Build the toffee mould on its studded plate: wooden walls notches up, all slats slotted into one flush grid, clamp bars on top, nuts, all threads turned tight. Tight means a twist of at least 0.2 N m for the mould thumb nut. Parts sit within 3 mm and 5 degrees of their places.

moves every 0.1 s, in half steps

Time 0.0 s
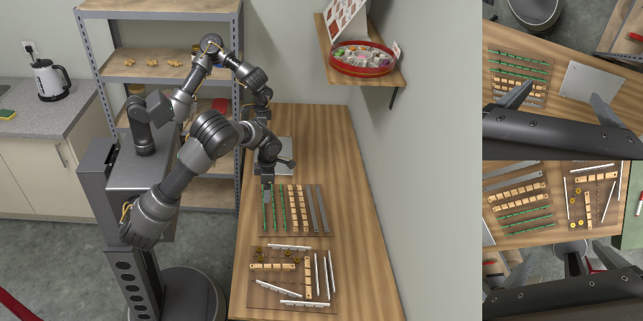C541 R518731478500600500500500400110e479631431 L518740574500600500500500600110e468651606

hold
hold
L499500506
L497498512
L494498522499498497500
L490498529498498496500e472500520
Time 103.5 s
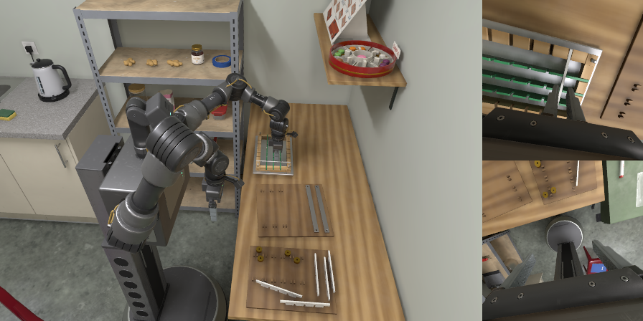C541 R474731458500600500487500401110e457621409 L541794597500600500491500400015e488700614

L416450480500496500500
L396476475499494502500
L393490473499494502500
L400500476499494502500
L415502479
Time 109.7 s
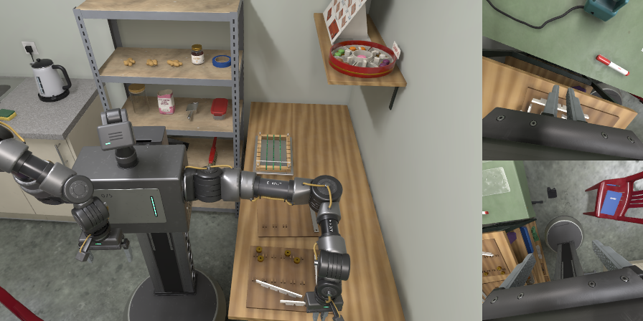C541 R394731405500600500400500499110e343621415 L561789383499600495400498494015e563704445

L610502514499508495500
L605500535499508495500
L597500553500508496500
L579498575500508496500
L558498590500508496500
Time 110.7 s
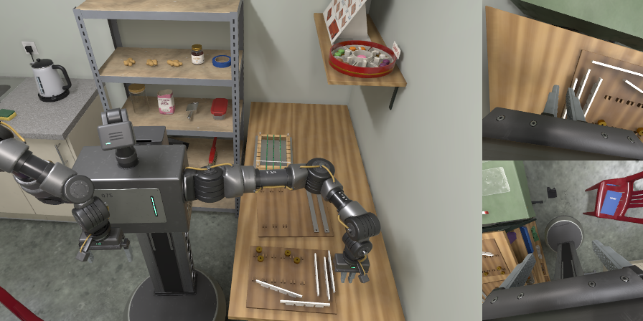C541 R395731405500600500400500499110e343621415 L589789421501600497400501506015e563710476

L467514576506502501500e491478562
L473518554503500502500e490478545
L481522535e496480526
L489520514e499484509
L494516506e501488503
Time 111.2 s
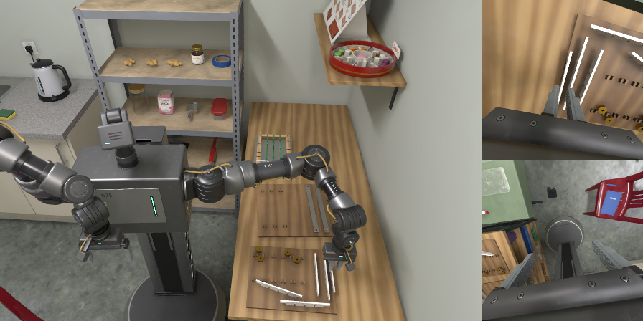C541 R394731405500600500400500499110e343621415 L583793433500600500400500507015e560705486

hold
hold
L500498500
hold
hold
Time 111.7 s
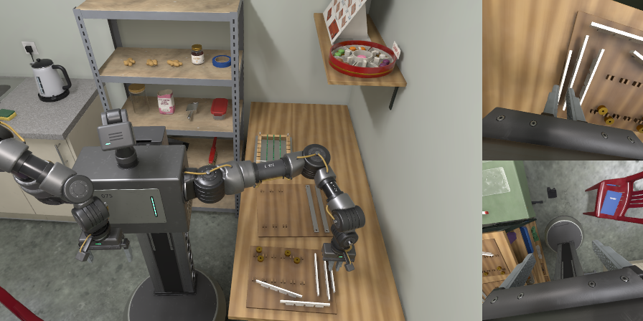C541 R394731405500600500400500499110e343621415 L582795434500600500400500507015e560704486

hold
hold
L499498497
hold
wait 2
L500500500500500500496
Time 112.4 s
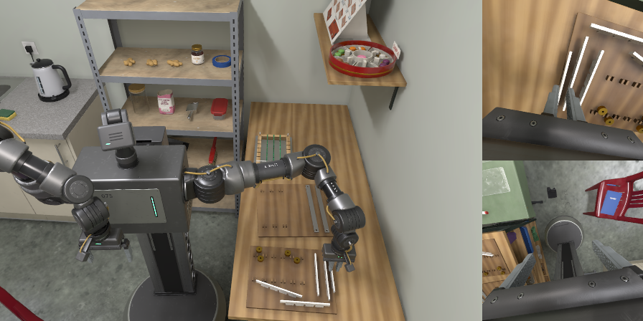C541 R394732405500600500400500499110e343621415 L582795433500600500400500507015e561704485

hold
L499510502
L499530502e501492487
L500544500e506490482
L500548500e506500482
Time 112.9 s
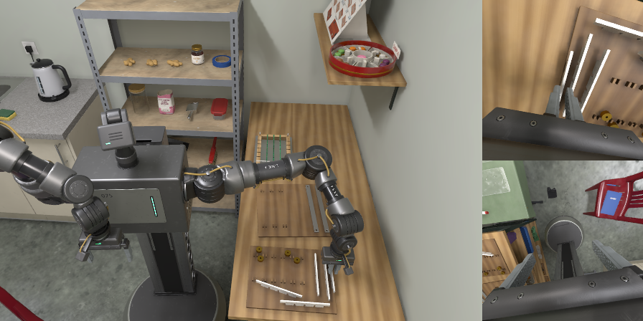C541 R394731405500600500400500499110e343621415 L582801433500600500400500507011e561703483

L499540497
L497528501
L499514502
hold
hold
hold
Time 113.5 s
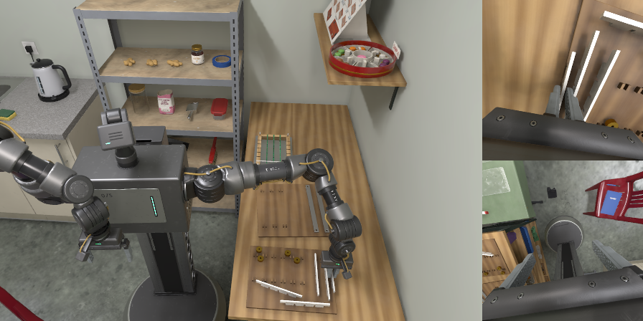C541 R394731405500600500400500499110e343621415 L582806434500600500400500507011e562704481

L498498499500502500489
hold
L500500500500500500500
hold
L500500500
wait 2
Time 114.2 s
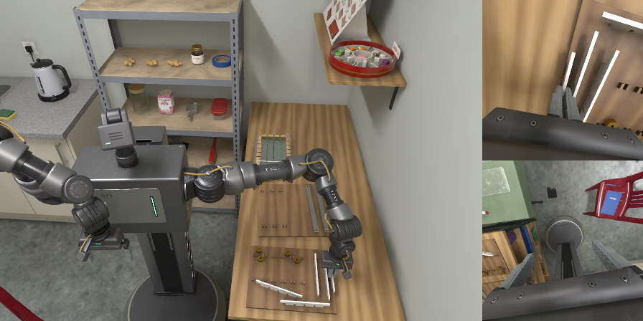C541 R394731405500600500400500499110e343621415 L582806433500600500400500507004e562704481

hold
L500482500
L500450500
L499426502
L499418502e494470522
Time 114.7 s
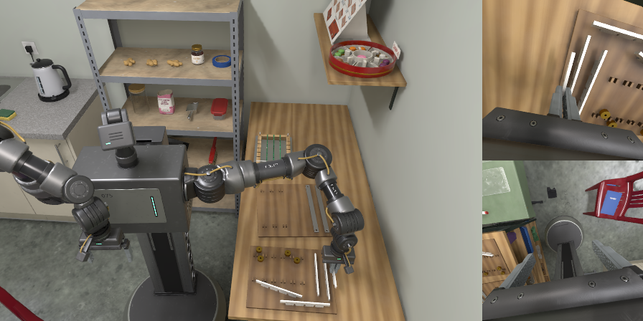C541 R395732405500600500400500499110e343621415 L582798433500600500400500507004e561702484

L497430501e496466511
L500452500e497470501
L501474498
L500490500
hold
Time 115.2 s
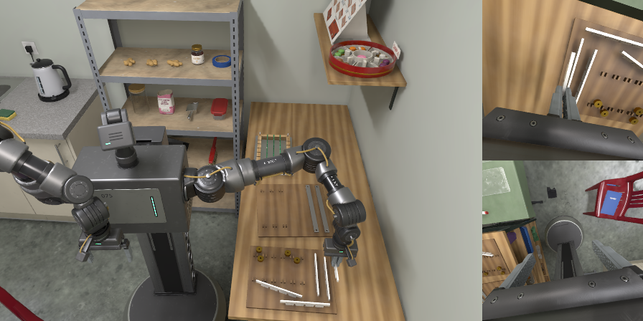C541 R394732405500600500400500499110e343621415 L582787433500600500400500507004e560696486

hold
hold
B500500495
B500500481
L499500497 B500500466
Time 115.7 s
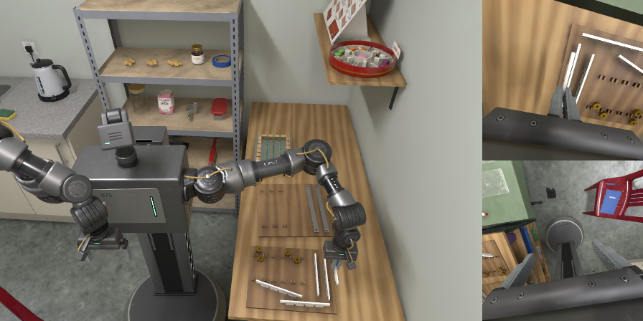C541 R392731405500600500400500502110e342621416 L581787428500600500401500511004e560696483

B500500459
B500500467
B502500483
L502500504 B511500497
B526500503
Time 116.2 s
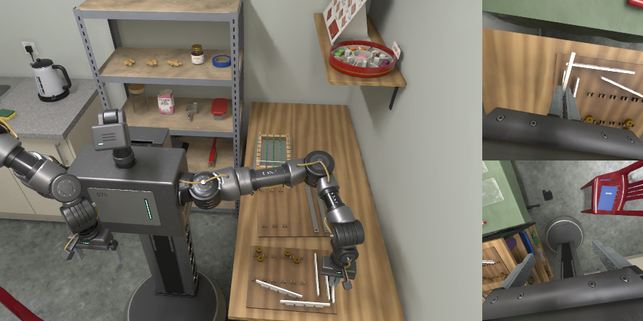C541 R386731405500600500400500510110e337621420 L576786413500600500402500518004e560696467

B541500502
B546500501
B542500501
B528500501
hold
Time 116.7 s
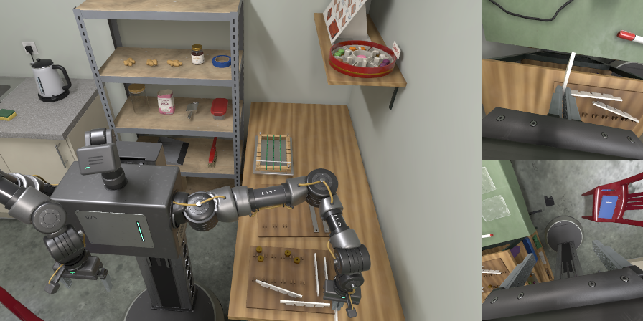C541 R385732383500600501400500509110e335621400 L575787392500600501402500518004e558696448

B501500505
L500496512 B498500512
B499500521
L499502495 B500500529
B501500536
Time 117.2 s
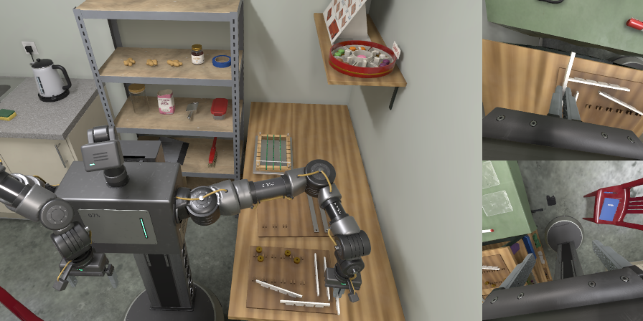C541 R389732384500600500400500503110e338621397 L578787405500600500401500511004e558696456

B500500543
R501498505 L500498507 B500500550
B500500557
R500500500 B500500563
B500500568
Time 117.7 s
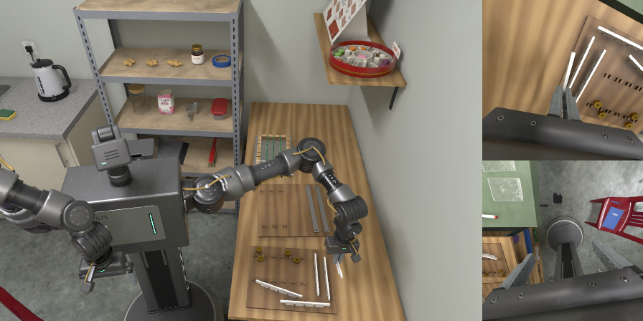C541 R404732383500600500401500483110e350621386 L585787441500600500400500492004e555696485

L500500500 B500500573
B500500576
L500500504 B500500581
B500500583
R500500500 B500500587
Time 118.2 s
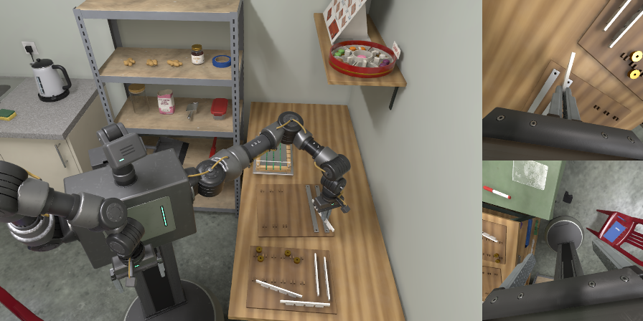C541 R424732387500600500410500456110e371621375 L582787494500600500407500464004e541696527

B500500587
B500500589
B500500589
B500500589
B500500589
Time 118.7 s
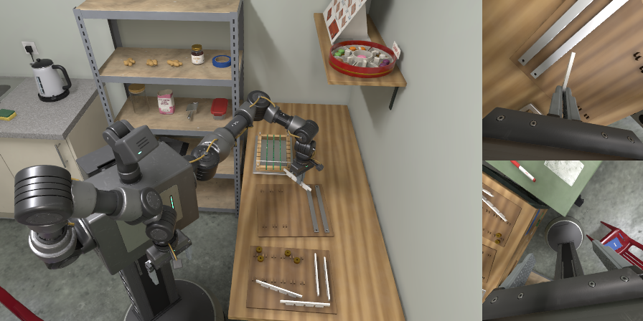C541 R445732397500600500428500430110e398621369 L561787548500600500423500437004e513696566

B500500586
B500500583
B500500580
B500500576
B500500572
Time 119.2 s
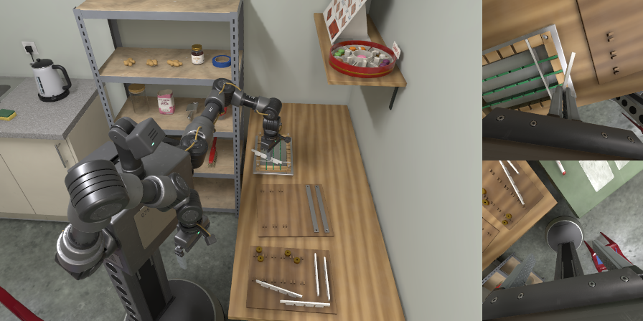C541 R460732412500600500451500413110e424621372 L528787590500600500444500417004e475696594

B500500567
L501498498 B500500561
B500500556
R499500497 B500500549
B500500543
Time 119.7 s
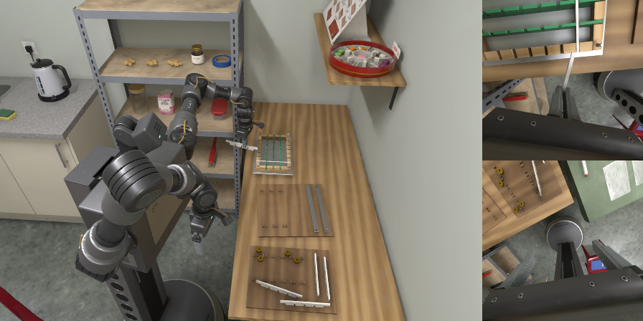C541 R468732425500600500470500405110e441621379 L498787612500600500462500408004e444696607

L501500498 B500500535
B500500528
B500500520
L501498498 B500500513
R499500497 L504498498
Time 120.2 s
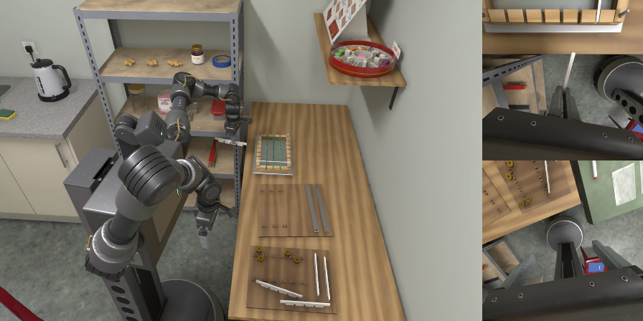C541 R470732430500600500478500403110e448621383 L486787620500600500469500405004e430696610

hold
hold
hold
hold
L503500499
L519500495500498500500
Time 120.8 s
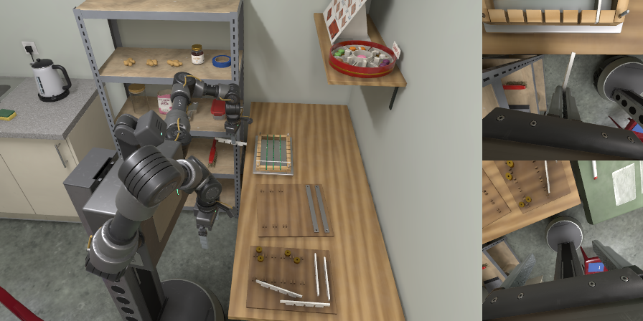C541 R470732430500600500478500403110e448621382 L486787619500600500469500405004e431696610

L543500491500496500500e545496499
L566502486500492500500e565496497
L580504483500490500500e578506495
L593504481500486500500e584522492
L600504480502484501500
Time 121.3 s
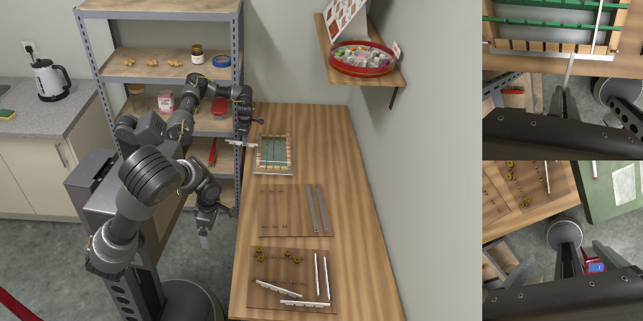C541 R470731430500600500478500403110e448621383 L503787616500600499477499403004e447698609

L601506479502482501500
L599504478501482498500
L584506480501486498500
L568506484500490500500e567526477
L558504488500492500500e560506478
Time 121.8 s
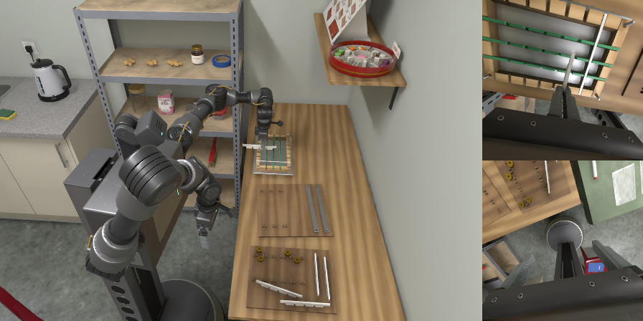C541 R470732430500600500478500403110e448621383 L526789611499600499490499401004e468709604

L558506488501494498500
L561518487
L553530490502498501500e560506466
L537534492
L521526496
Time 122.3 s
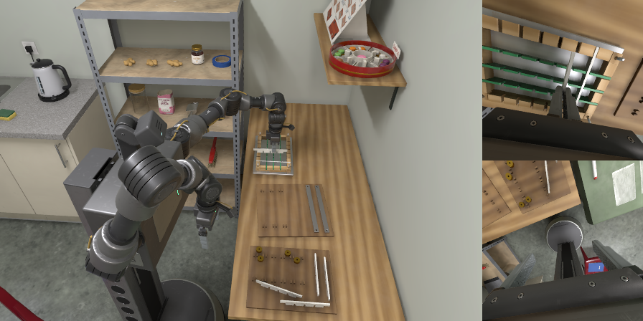C541 R470732430500600500478500403110e448621382 L540794609499600500493500400004e483710596

L505520499
L500512500
hold
hold
hold
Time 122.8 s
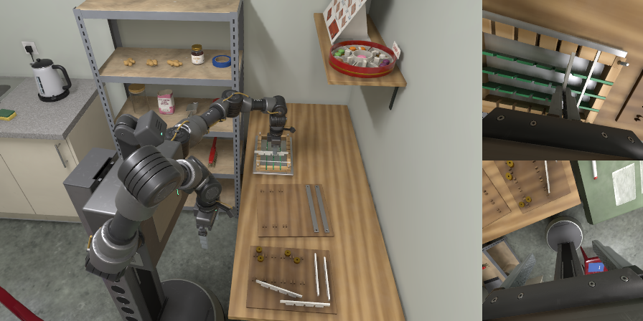C541 R470732430500600500478500403110e448621382 L540797609500600500493500400004e485711595

hold
hold
L497498501
L497498501
hold
hold
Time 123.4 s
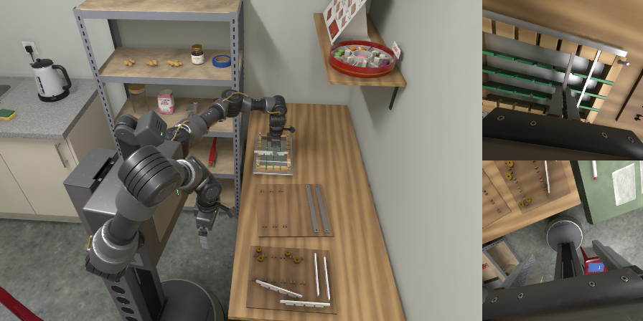C541 R470732430500600500478500403110e448621382 L540797609500600500493500400004e484711595

L507498492
L514498488500502500500
L516498484
L514498488500502500500
hold
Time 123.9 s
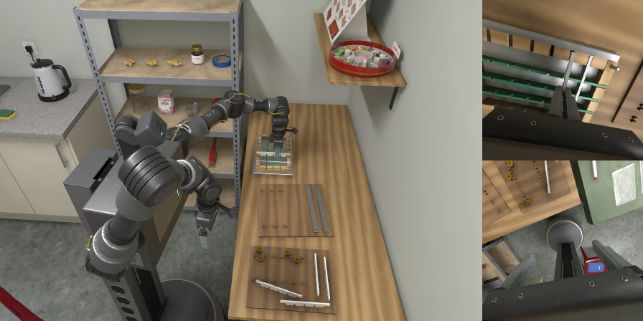C541 R470732430500600500478500403110e448621382 L543797606500600500492500400004e487711594

hold
hold
L500502500499502497500
L501502498499502495500
L500504500500500493500
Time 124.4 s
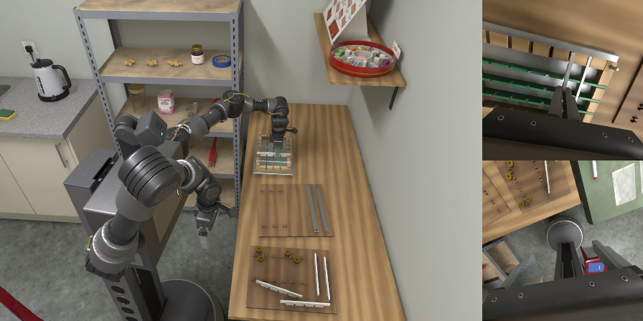C541 R470732430500600500478500403110e448621382 L543797606502600499491500400004e486711594

L500508500
L498512499
L499512497
L501512498
L500510500
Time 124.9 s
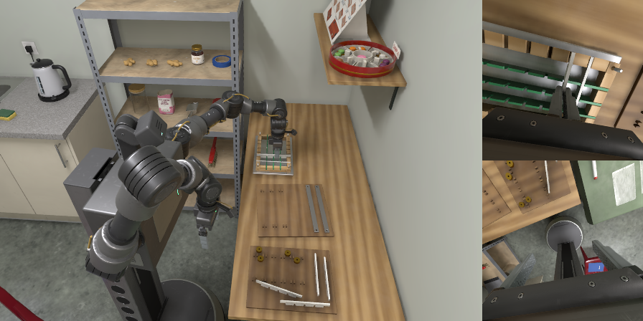C541 R470732430500600500478500403110e448621382 L544800606503600500491500400004e485712595

L499510502
L498506499
L498504499
hold
L498502499
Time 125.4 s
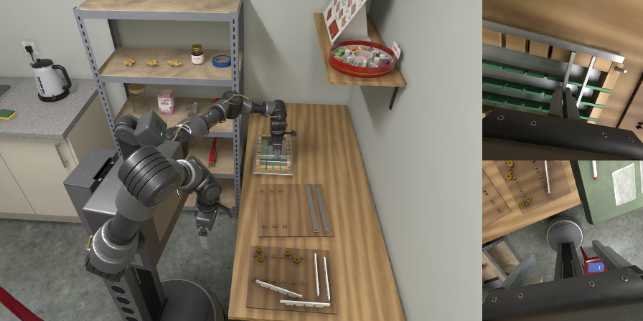C541 R470732430500600500478500403110e448621382 L543802606503600500491500400004e485713595

L498504499
L500506500501500503500
L500510500500500504500
L502514501
L500514500501500503500
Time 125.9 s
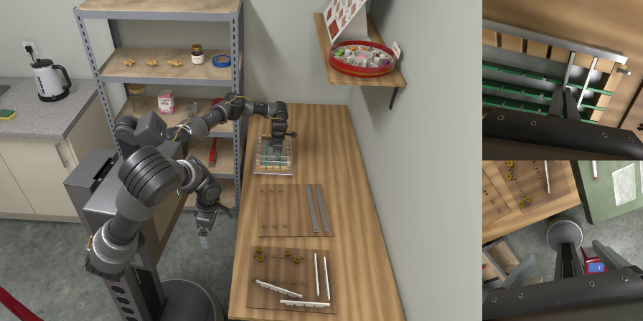C541 R470732430500600500478500403110e448621382 L543804606501600499491500400004e487714594

L500512500501500503500
hold
hold
hold
hold
L500502500500500500511
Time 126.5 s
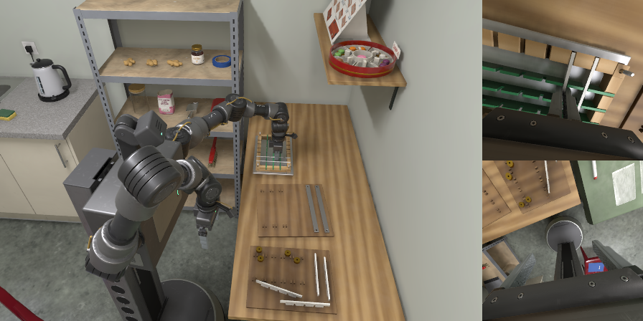C541 R470732430500600500478500403110e448621382 L543805606500600500491500400004e488715593

hold
hold
hold
L500490500
L500466500
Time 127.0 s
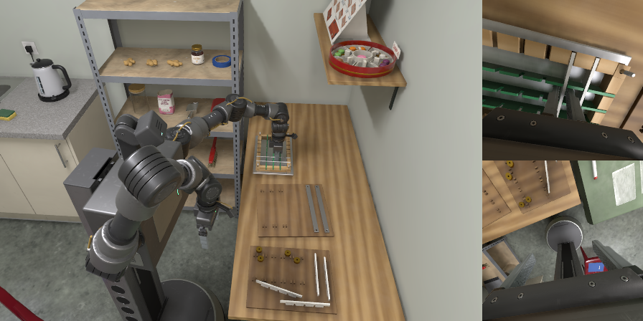C541 R470732430500600500478500403110e448621382 L543805606500600500491500400015e488715593

L501440491500498500500e492468509
L505426468500494500500e490458508
L509430438500488500500e497452505
Re500498500 L513456403500482500500e508460495
Re500500500 L517480377500474500500e524466484
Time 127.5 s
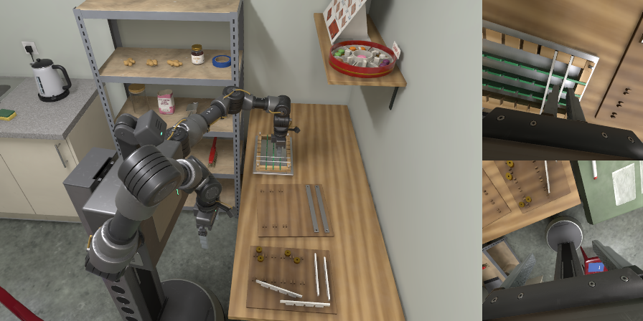C541 R470731430500600500478500403110e448621383 L545790595501600500499500400015e487705594

L518496369499468502500e536470470
L518498369499464502500e545478464
L516498368499460502500e547486460
Re500500500 L517500366500456500500e555488451
L518500369500454500500e558486442
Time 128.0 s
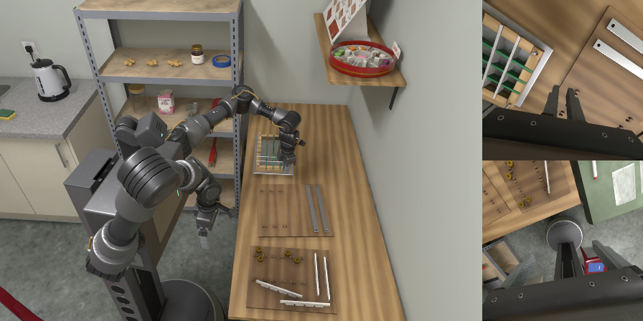C541 R470732430500600500478500403110e448622382 L550789561500600501531500405015e498700585

L519498367498454499500
L518502369497452501500e558492430
L518500369499452502500e561488417
L517498370500452500500
L518498369500450500500
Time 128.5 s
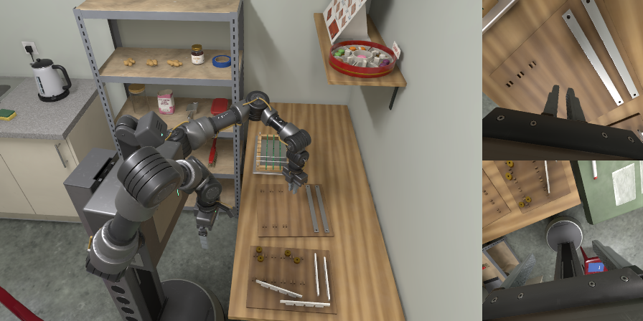C541 R470732430500600500478500403110e448622382 L555789528500600500567500425015e514697566

L518498369500452500500e550494404
L518500369500452500500e547492393
L519500370498454499500e540498389
L518502369500456500500e534512388
L517498370500460500500e527500381
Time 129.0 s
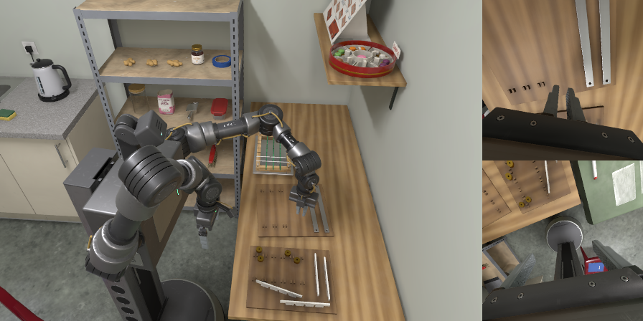C541 R470732430500600500478500403110e448621382 L560789494500600500591500459015e525698538

L517500370500462500500e519500374
L518498369498466499500e511504376
L517500370498470499500e502512371
Re500500500 L518498369500476500500e492516360
L517504377501482498500e482522359
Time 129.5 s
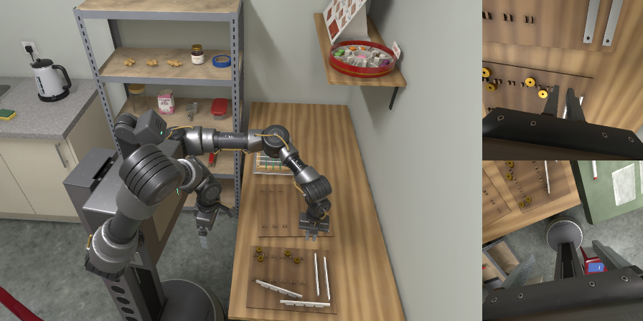C541 R470731430500600500478500403110e449621383 L565789461499600500599501486015e528699505

L514510390e471528364
L514510410
L509518438
L506522462
L506520482
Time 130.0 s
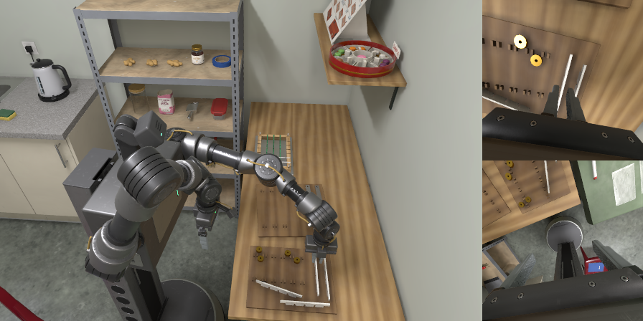C541 R470732430500600500478500403110e448621382 L568793440500600500600500490015e520707476

L502514492
hold
hold
hold
hold
L502500501
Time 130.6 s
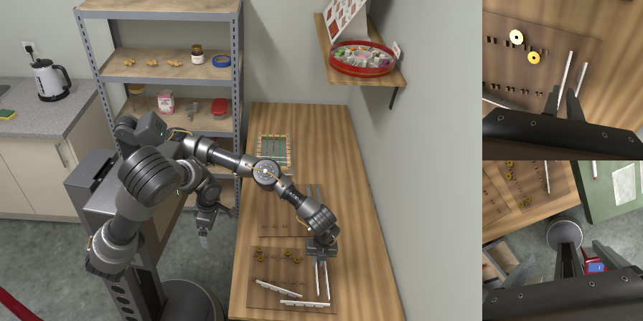C541 R470732430500600500478500403110e448621382 L568795439500600500599500490015e519709474

hold
L502502501
hold
hold
hold
L500518500
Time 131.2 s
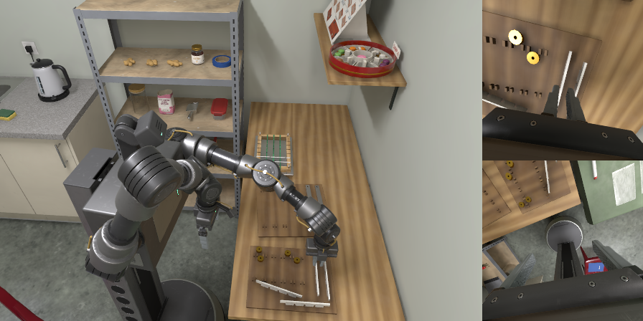C541 R470732430500600500478500403110e448621382 L568795439500600500599500490015e519709474

L500538500
L500548500
L502544501
L500532500
L500522500
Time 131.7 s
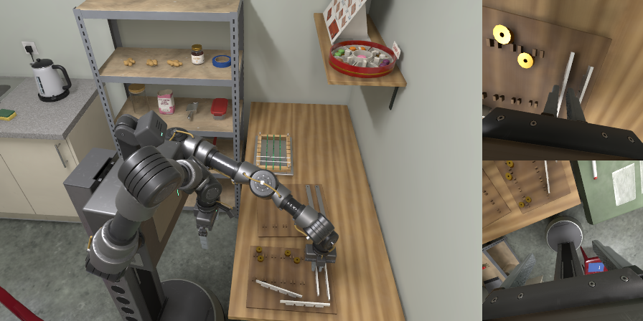C541 R470732430500600500478500403110e448621382 L568805440500600500599500490015e516718470

hold
L500504500
L500500500
hold
L500500500499500502485
hold
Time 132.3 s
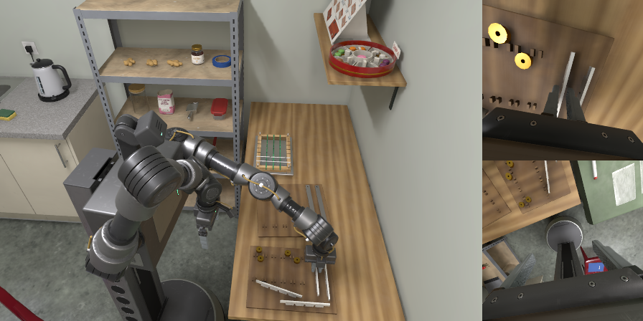C541 R470732430500600500478500403110e448621382 L568806440500600500599500490012e515719469

L500500500500500500500
hold
hold
hold
L499496502
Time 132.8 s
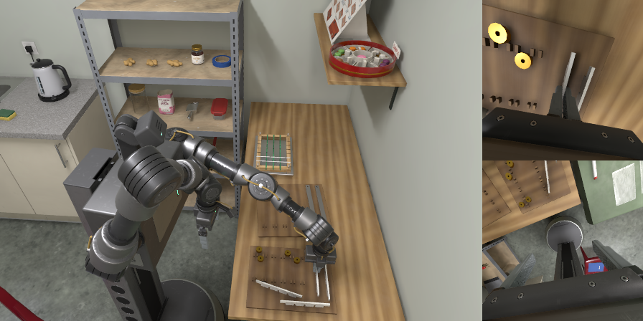C541 R470732430500600500478500403110e448621382 L568806439500600500599500490004e515719469

L500474500
L500448504
L494426522500496500500
L490420548500492500500
L488436583500484500500e550430639
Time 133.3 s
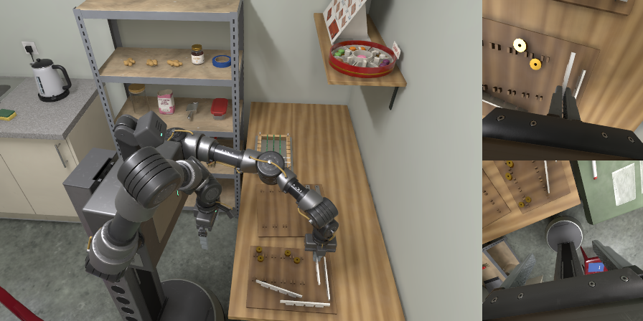C541 R470732429500600500478500403110e448621382 L568793443501600500600499493004e522707482

L481466614499478502500e541440657
L476490630499472502500e527454658
L474498634499468502500e513474650
L472500632501464503500e502488641
L475500632501462503500
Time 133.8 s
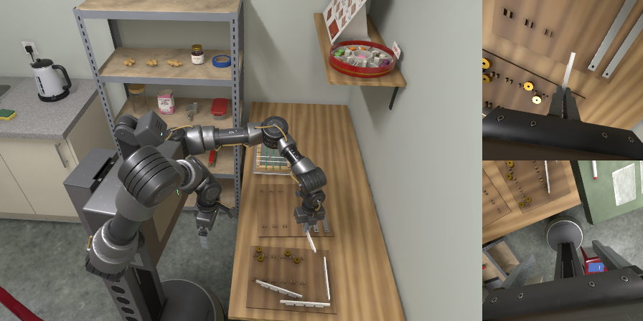C541 R470731430500600500478500403110e448621382 L561789478500600500598500521004e528697521

L476500630502460501500
L477500633500456500500e475490620
L476500630500456500500e467482613
L475500632499454502500e459490615
L474500629499454502500e454500608
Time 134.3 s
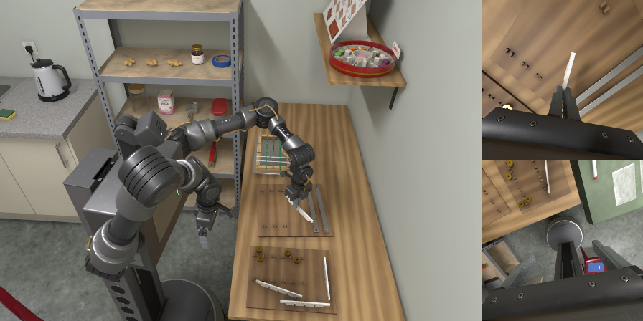C541 R470732430500600500478500403110e448621382 L555789511500600500583500556004e521695552

L476500630502454501500
L478500631502454501500
L479500629500456500500
L476500630500456500500
L474500629502456501500
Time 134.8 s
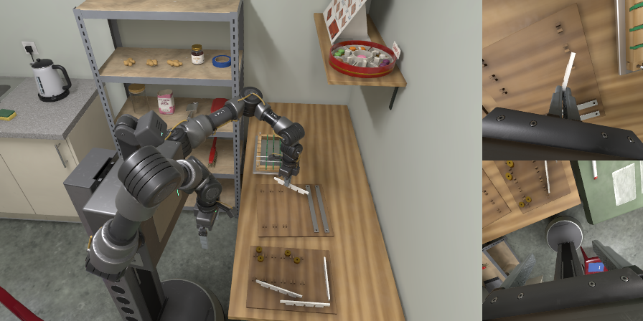C541 R470732430500600500478500403110e448621382 L549789545500600500554500584004e505698577

L476500630502458501500e436504569
L477500628500460500500e435502562
L477498628500462500500
L477500628502466501500
L477500628503468499500
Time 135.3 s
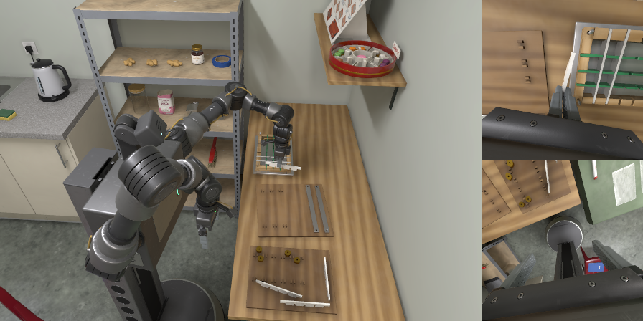C541 R470732430500600500478500403110e448621382 L542789578499600499523501597004e489700592

L477500628503472499500
L477500628501480498500
L478502627500486500500
L480510612
L485520591
